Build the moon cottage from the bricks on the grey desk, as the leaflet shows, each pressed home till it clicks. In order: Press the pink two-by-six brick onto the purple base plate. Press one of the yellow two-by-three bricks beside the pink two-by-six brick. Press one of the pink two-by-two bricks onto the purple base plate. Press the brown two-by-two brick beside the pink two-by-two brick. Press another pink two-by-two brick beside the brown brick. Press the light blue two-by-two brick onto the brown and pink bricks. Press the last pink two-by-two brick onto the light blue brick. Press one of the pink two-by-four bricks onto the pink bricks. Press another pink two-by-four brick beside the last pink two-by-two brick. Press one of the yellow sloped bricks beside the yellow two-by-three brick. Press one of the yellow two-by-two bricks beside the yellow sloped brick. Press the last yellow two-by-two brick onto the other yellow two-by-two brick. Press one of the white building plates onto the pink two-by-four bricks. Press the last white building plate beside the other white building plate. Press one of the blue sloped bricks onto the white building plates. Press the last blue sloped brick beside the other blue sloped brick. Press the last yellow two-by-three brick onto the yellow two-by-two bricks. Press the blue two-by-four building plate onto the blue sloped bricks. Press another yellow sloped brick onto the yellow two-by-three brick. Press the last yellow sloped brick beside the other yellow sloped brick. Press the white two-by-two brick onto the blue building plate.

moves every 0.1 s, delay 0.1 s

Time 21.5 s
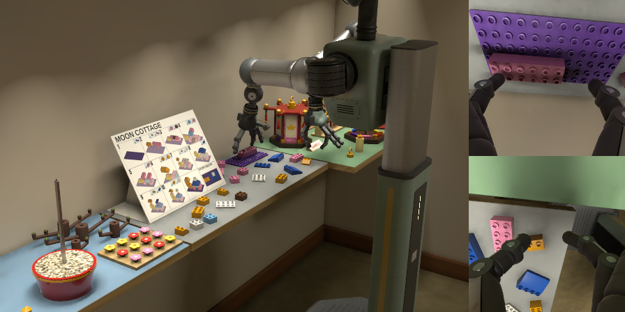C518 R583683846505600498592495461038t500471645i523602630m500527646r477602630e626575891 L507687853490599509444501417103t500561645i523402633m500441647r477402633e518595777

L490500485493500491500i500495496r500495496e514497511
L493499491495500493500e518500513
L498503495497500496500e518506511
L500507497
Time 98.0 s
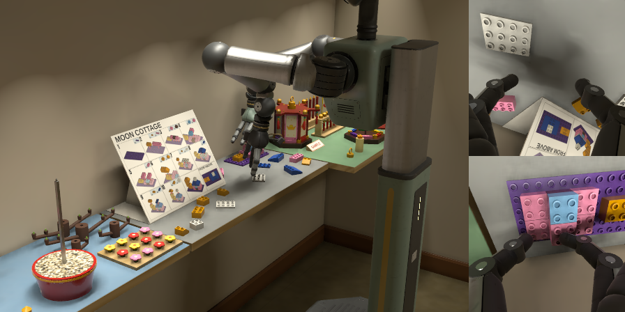C518 R518688869494599492442490419030t500474645i523603629m500522644r477603629e591589879 L517683781482598500507501400069t500544645i523398629m500458647r477404635e488576735

R502505501m500504504
R502501501m500505505
R502497500m500505504
R502493500
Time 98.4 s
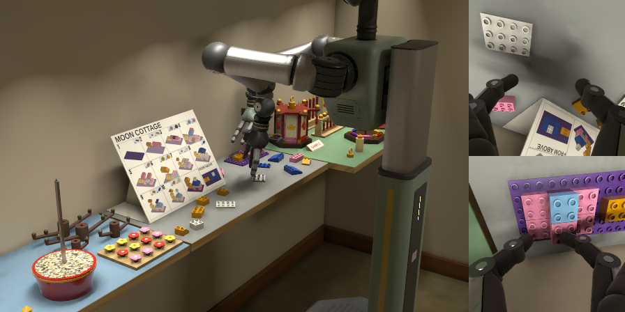C518 R518687869495600492442490419031t500474645i523603629m500523646r477603629e591588879 L516683781483598500507501400069t500544645i523398629m500458647r477404635e488576735

R501494499m500505502
Rm500501500
Rm500498498
hold
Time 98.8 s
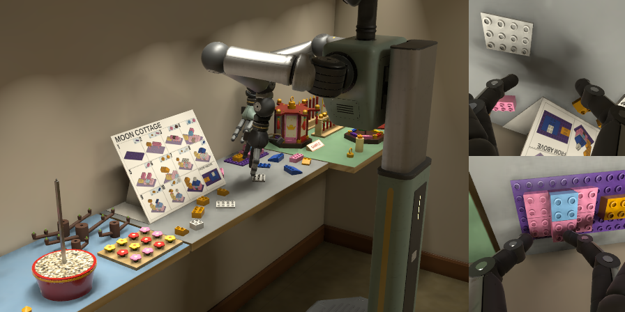C518 R518685869496600492442491419036t500474645i523603629m500527649r477603629e591587879 L516683781482598500508501400069t500544645i523398629m500458647r477404635e488576735

R501498499 L500499500
R501494499t500497500m500503499 L499497501
R502489498t500493500m500507500 L497495504
R511487494500500499500t500490500m500510500 L491497513
R522488489500500498500t500488500m500511500e511487506 L484500522
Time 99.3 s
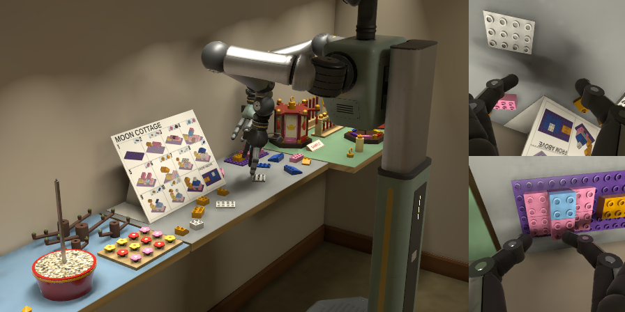C518 R518683869496600492442491419038t500472645i523603629m500527647r477603629e592586879 L516682782483598499507501400069t500544645i523398629m500458647r477404635e488575735

R535493483499500497500t500487500m500512500e518483510 L476502530
R545498478499499496500m500510500 L470502534
R550501475499499496500t500493500 L463503528
R551502473499499496500e525494510 L459504520
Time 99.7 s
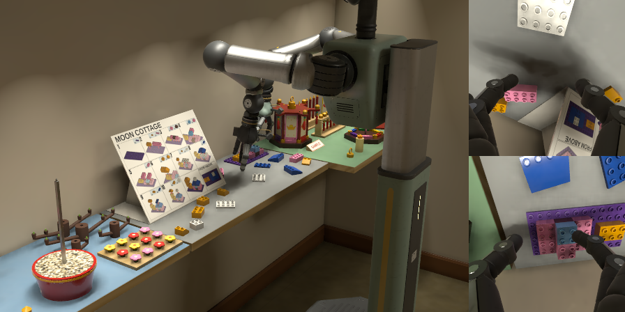C518 R532680863499600492442493419063t500459645i523603629m500540647r477603629e600581884 L505683794483599499508500400069t500544645i523398629m500458647r477404635e489575739

R551502473499499496500e522491507 L463504513501501501500e500502500
R551502473499500495500e521497507 L471505508e501501503
R549502474499500495500e518502506 L482505506
R546503477499499496500e517503505 L492507502501500500500
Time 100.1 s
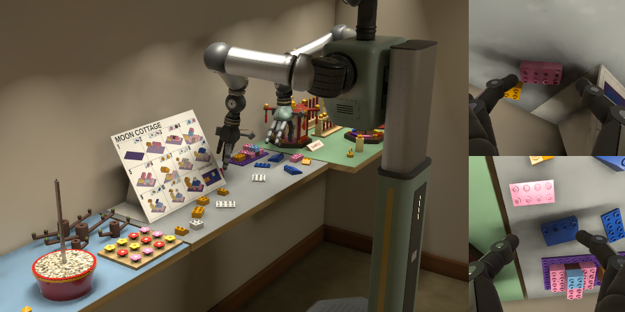C518 R555681851505599491443496418069t500456645i523603629m500543647r477603629e611579888 L489685801482598500507501400069t500544645i523398629m500458647r477404635e490577740

R539504481499499496500
R529506485499499496500
R518507490499499496500 L500500499
R509506495499499497500 L500500499
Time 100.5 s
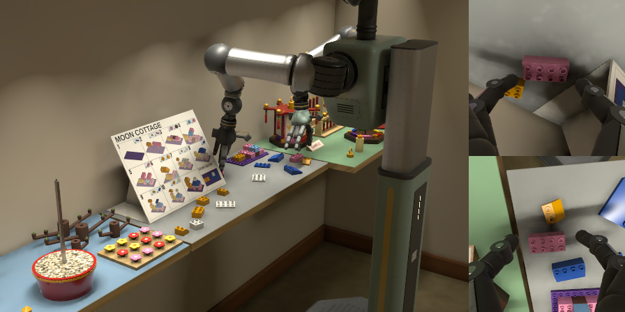C518 R572683843511599490444498418069t500456645i523603629m500543647r477603629e618581890 L487687802482598500507501400069t500544645i523398629m500458647r477404635e489578740

R503503497
hold
hold
hold
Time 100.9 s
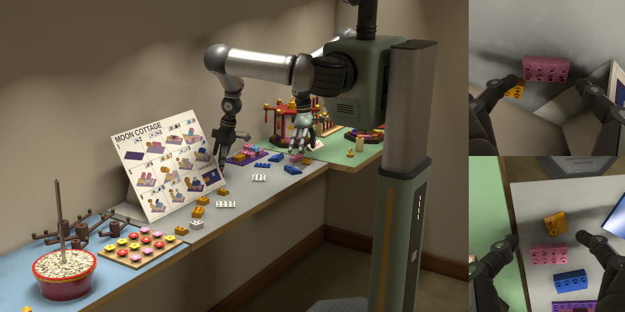C518 R574685842514598489444499417069t500456645i523603629m500543647r477603629e617582890 L487687802482598500507501400069t500544645i523398629m500458647r477404635e489578740

hold
hold
L500499499
L500499498
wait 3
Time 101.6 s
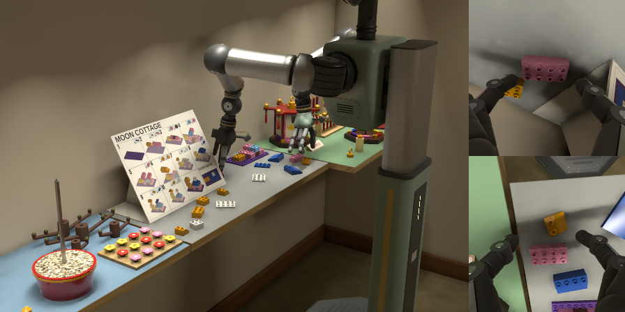C518 R574685842514598489444499417069t500456645i523603629m500543647r477603629e617582890 L487687802482598500507502400069t500544645i523398629m500458647r477404635e489578740

L499505501
L497510502499499500500
L498513501
L500512499
